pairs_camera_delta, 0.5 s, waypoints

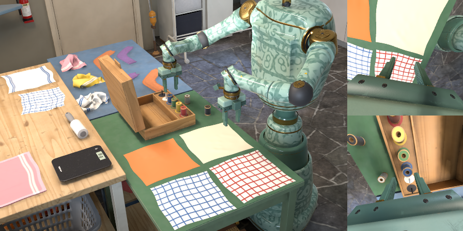R -15 -137 2205, 4 86 51, -89 26 -37, 48. L 245 23 1846, 6 85 53, 89 -29 36, 51. Base. Camera 1966, -5 -85 -52

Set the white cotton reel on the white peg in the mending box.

R: position x=+72 y=-33 z=+51 rotation rx=+0.2 ry=-0.1 rz=+0.1 grip=+4 | L: position x=+0 y=+0 z=+0 | base forward=+0 left=+0 turn_left=+0.0
